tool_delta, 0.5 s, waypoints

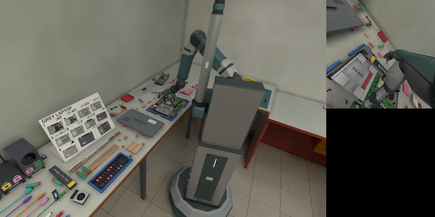R 74 843 1284, 6 99 12, -85 -1 52, 96, tips 15 -27 114, 21 121 115, 4 121 116. Base. Camera 1737, 3 58 81, 100 -5 0

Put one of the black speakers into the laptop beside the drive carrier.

R500501501501501501476t501514509i494485509m502423463
